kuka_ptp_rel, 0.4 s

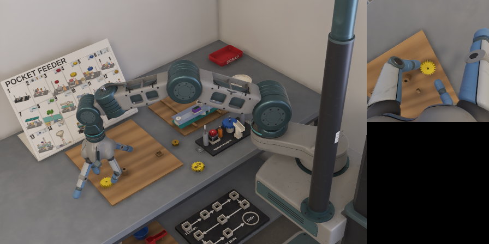R joints -29 -25 59 53 0 68 38, 514 502 48, 0 0 -100, 96 27 0, 54, tips 0 -37 157, 124 0 139, 0 36 157, -124 0 138. Torso joints 564. Base. Camera -590 934 1148, 65 -44 -62, -61 -79 -8

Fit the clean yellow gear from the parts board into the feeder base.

PTP_REL {A1 0.08, A2 -0.45, A3 0.87, A4 0.43, A5 0.02, A6 -1.28, A7 -1.16}
GRIP(54.1)
